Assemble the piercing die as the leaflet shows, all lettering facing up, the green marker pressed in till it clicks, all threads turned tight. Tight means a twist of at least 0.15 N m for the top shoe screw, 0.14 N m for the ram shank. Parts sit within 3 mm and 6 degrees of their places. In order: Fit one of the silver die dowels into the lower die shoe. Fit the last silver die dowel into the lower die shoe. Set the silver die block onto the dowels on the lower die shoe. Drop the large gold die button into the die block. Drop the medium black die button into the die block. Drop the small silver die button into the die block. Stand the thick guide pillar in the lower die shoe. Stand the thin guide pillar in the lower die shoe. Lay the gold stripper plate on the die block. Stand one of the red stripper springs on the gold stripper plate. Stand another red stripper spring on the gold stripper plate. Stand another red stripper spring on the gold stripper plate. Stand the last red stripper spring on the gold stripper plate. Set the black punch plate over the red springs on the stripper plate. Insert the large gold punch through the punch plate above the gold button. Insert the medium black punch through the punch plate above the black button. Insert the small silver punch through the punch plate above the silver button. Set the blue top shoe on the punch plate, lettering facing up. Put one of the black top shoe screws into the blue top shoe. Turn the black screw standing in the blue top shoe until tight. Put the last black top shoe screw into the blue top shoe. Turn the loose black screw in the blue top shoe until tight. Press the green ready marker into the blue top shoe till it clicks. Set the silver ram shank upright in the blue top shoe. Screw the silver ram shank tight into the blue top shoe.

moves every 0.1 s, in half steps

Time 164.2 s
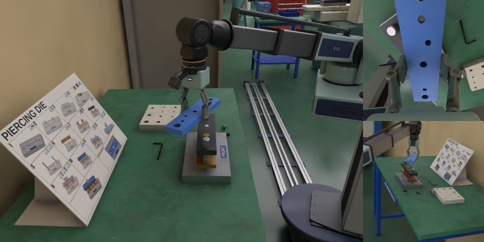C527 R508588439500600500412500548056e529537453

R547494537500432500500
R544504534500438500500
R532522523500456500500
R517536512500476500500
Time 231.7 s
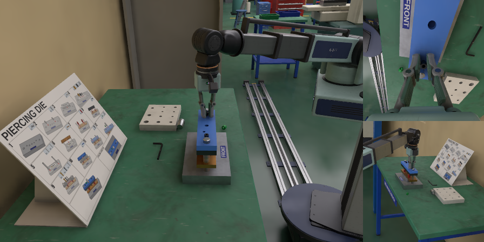C527 R517599460500600500400500496011e539547472

R492500504500638500500
R494500504500638500500
R494500506500638500500
R496500507500622500510
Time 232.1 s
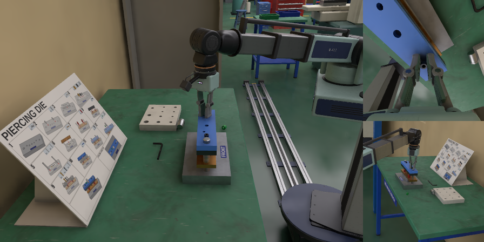C527 R516599460500600500429500571011e537547472

R501500503500542500507
R505500497500452500500
R506498494500382500500
R508500494500358500500
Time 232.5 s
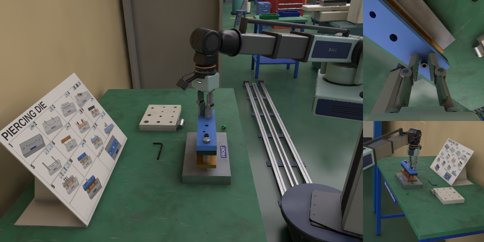C527 R516599460500600500426500567019e538547472

R509500497500352500500
R511500499500350500500
R508500501500350500500
R510500501500350500500
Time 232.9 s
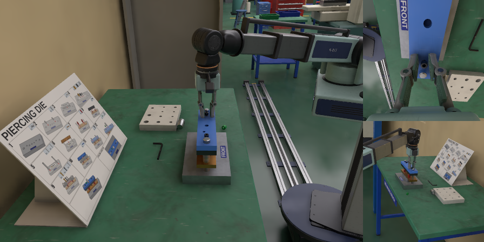C527 R518599460500600500401500485019e539547472

R509500503500350500500
R507500504500366500481
R501500503500450500500
R496500499500546500500
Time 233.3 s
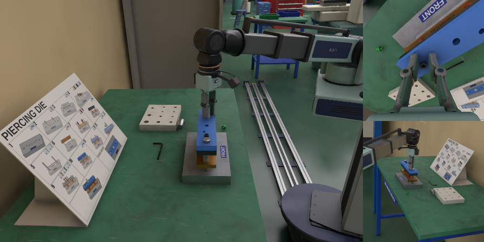C527 R519599460500600500438500422017e540547472

R493500496500616500500
R491500495500642500500
R491500497500648500500
R490500499500650500500
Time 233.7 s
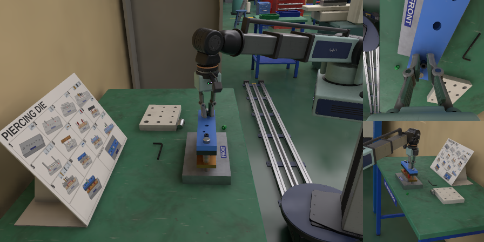C527 R518599460500600500401500485012e539547472

R491500501500650500500
R492500504500650500500
R494500506500650500500
R496500507501634498510
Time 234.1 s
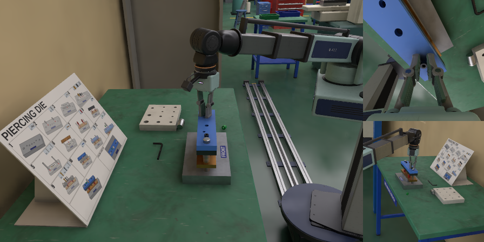C527 R516599460500600500427500568012e538547472

R499500502501550498507
R503500497500456500500
R506500496500384500500
R508500494500358500500
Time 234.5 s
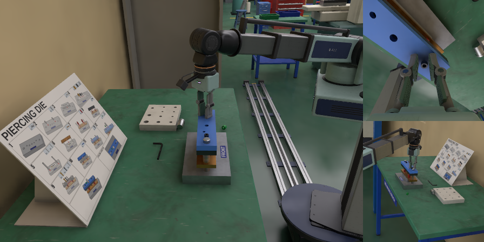C527 R516600460500600500426500567019e538547472

R509498497500352500500
R509498497500350500500
R510500501500350500500
R510500501500350500500
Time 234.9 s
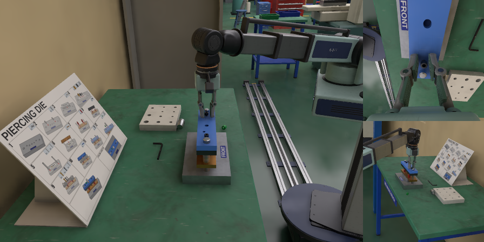C527 R518599460500600500401500485019e539547472

R509500505500350500500
R507500504500366500481
R501500503500450500500
R497500497500546500500
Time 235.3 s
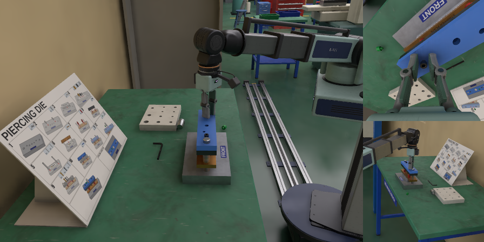C527 R519599460500600500437500422018e540547472

R493500496500616500500
R491500495500642500500
R491500497500648500500
R490500499500650500500
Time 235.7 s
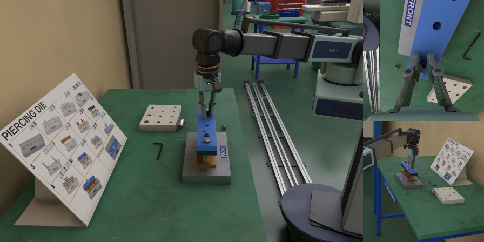C527 R518599460500600500401500485012e539547472

R491500501500650500500
R492500504500650500500
R494500506500650500500
R496500507500632500510
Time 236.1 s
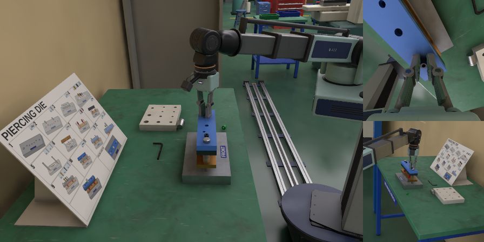C527 R516599460500600500427500568012e537547472

R499500502500550500507
R503500497500456500500
R506500496500384500500
R508500496500358500500
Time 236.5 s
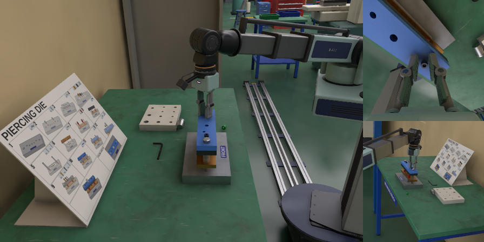C527 R516599460500600500426500567019e538547472

R509500497500352500500
R509500497500350500500
R511500499500350500500
R510500501500350500500
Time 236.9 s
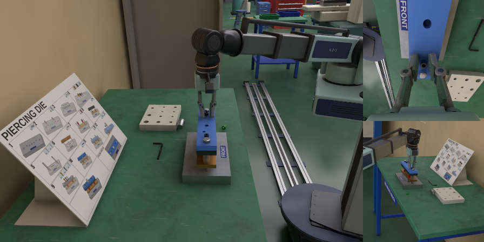C527 R518599460500600500401500485019e539547472

R509500505500350500500
R506500506500366500481
R503500503500450500500
R499500497500546500500
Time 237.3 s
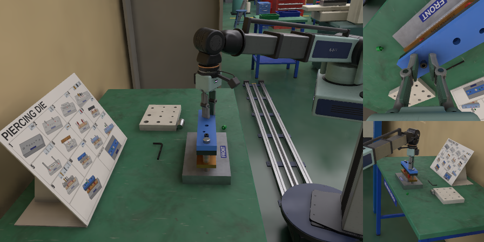C527 R519599461500600500437500422017e540547472

R494500494500616500500
R491500495500642500500
R491500497500648500500
R490500499500650500500
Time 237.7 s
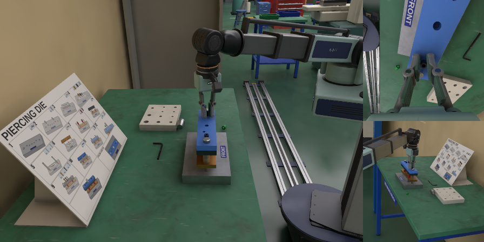C527 R518599460500600500401500485012e539547472

R491500501500650500500
R492500504500650500500
R494500506500650500500
R496500507500634500510
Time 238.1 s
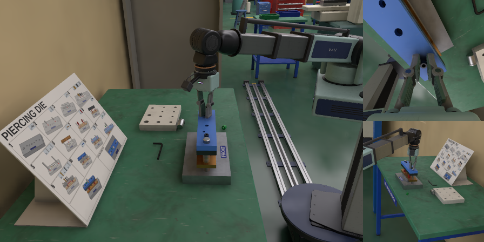C527 R516599460500600500427500568012e537547472

R499500502500550500507
R503500497500456500500
R506498494500384500500
R508498496500358500500
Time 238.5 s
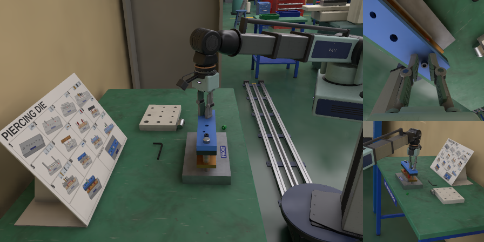C527 R516599460500600500426500567019e538547472

R509500497500350500500
R509500499500350500500
R511500499500350500500
R510500501500350500500
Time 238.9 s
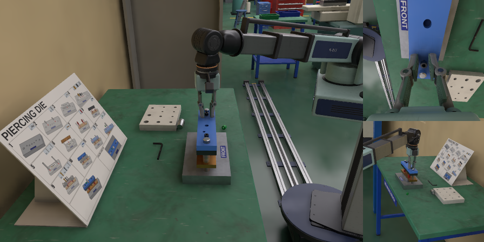C527 R518599460500600500401500485019e539547472

R509500505500350500500
R506500506500358500500
R504500506500400500500
hold
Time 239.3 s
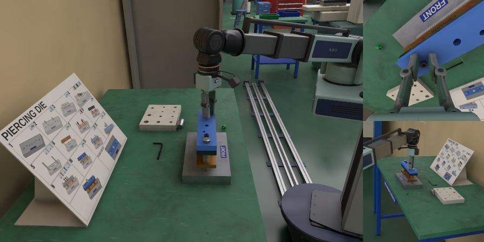C527 R519599461500600500444500417019e540547473

hold
hold
hold
R497500497500550500481
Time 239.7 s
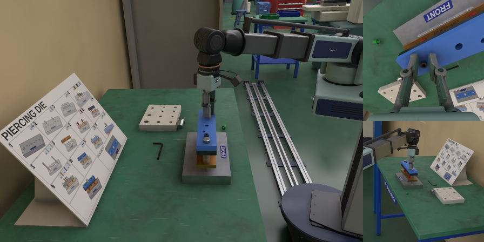C527 R519599461500600500449500414019e540547473

R496500494500598500500
R492500493500636500500
R491500495500646500500
R491500497500650500500
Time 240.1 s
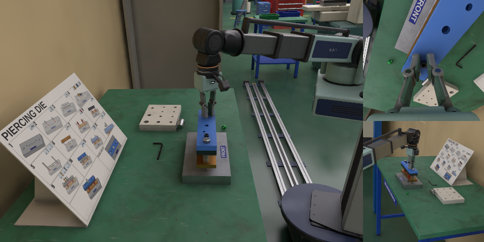C527 R518599460500600500407500464012e539547472

R490500499500650500500
R491500501500650500500
R491500503500650500500
R492500506500650500500
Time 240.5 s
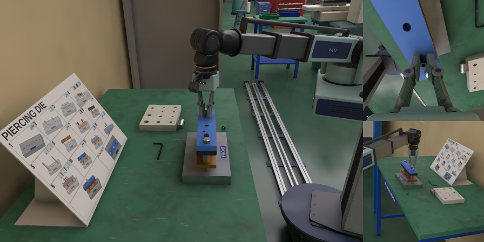C527 R516599460500600500413500550012e538547472

R494500506500634500510
R499500502500550500507
R503500497500454500500
R506500494500384500500
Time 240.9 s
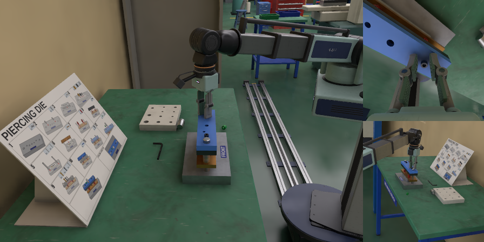C527 R516599460500600500440500580019e537547472

R508500494500358500500
R509500497500352500500
R511500497500350500500
R510500501500350500500
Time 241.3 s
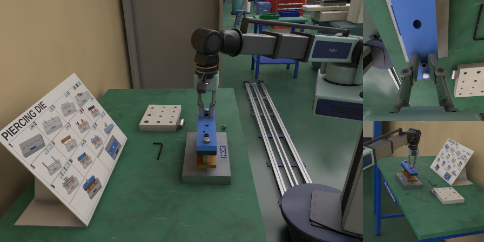C527 R517599460500600500400500507019e539547472

R510500501500350500500
R509498505500350500500
R507498504500366500481
R501500503500450500500
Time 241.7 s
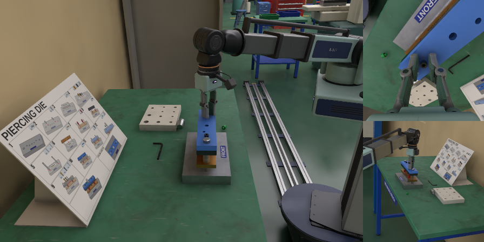C527 R519599460501600500431500428019e540547472

R497500497500546500500
R493502496500616500500
R491502495500642500500
R491502497500648500500
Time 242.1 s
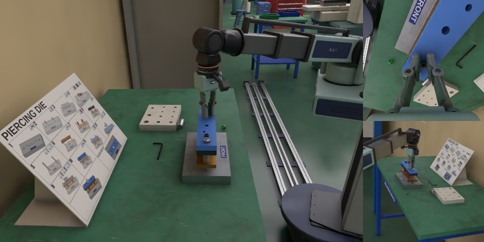C527 R518599460500600500407500464012e539547472

R489502501502650501500
R491502503502650501500
R492502506500650500500
R494502506500650500500
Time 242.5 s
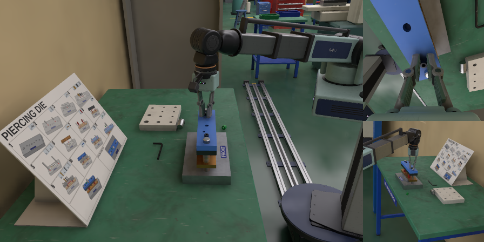C527 R516599460500600500413500550012e538547472

R496502507500634500510
R499502502500550500507
R505500497500456500500
R508500494500384500500
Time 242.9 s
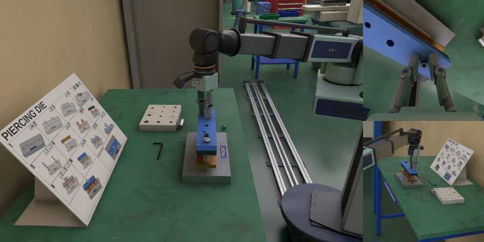C527 R516600460500600500441500580019e537547472

R508498494500358500500
R508500496500352500500
R509500497500350500500
R510500501500350500500
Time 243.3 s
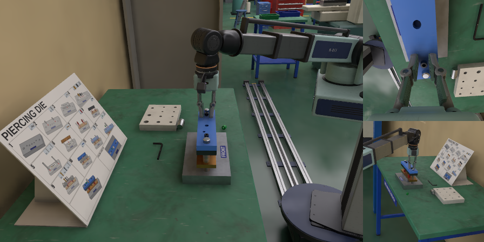C527 R517599460500600500400500507019e539547472

R509500503500350500500
R509500505500350500500
R507500504500366500481
R504500501500450500500
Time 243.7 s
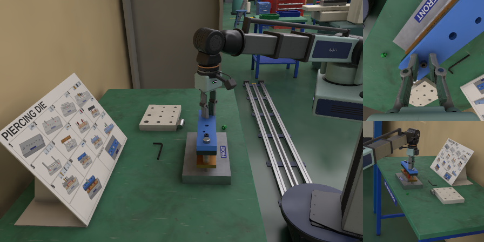C527 R519599460500600500424500435019e540547472

R499500497500546500500
R493500496500616500500
R491500495500642500500
R491500497500648500500
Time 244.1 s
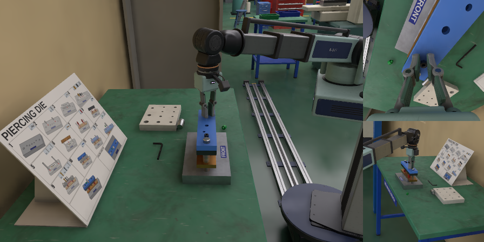C527 R518599460500600500407500464012e539547472

R490500499500650500500
R491500503500650500500
R492500504500650500500
R494500506500650500500
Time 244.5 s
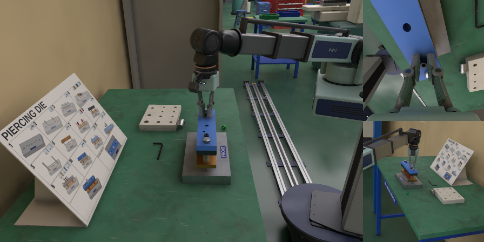C527 R516599460500600500413500550012e538547472

R496500507500634500510
R499500502500550500507
R503500497500456500500
R506500496500384500500
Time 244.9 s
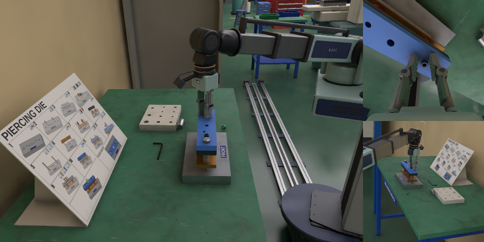C527 R516599460500600500441500580022e537547472

R508500496500358500500
R509500497500352500500
R509500497500350500500
R511500499500350500500
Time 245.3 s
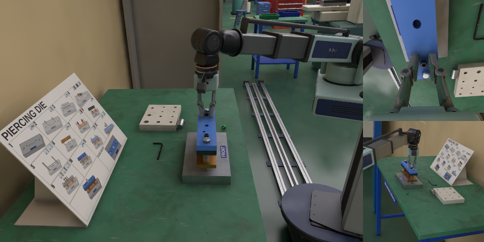C527 R517599460500600500402500519019e539547472

R510500501500350500500
R509498505500350500500
R507500504500366500481
R501500503500450500500
